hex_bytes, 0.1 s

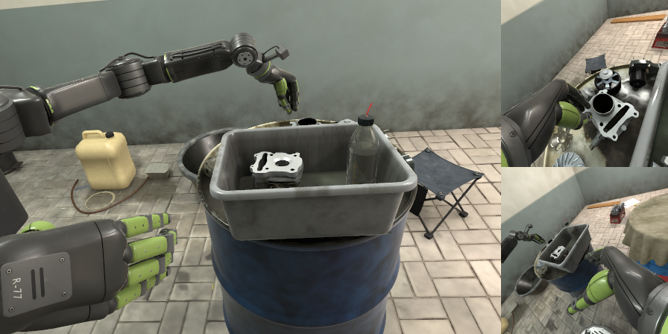R -170 236 252, -20 55 81, 98 11 17, 96, tips 15 -12 123, 21 106 124, 4 106 125, -13 107 122, -28 104 102. L 82 407 893, 21 96 -17, -63 0 -78, 6, tips 15 -37 124, 21 -57 125, 4 -59 125, -12 -57 122, -28 -59 109. Camera 549, -5 56 83, 100 8 0

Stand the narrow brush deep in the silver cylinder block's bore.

800800800800800800000800800800800800800800800800800800800800800800800800800800800800FFF8007F380080081480180081480180081A8007FF80E800
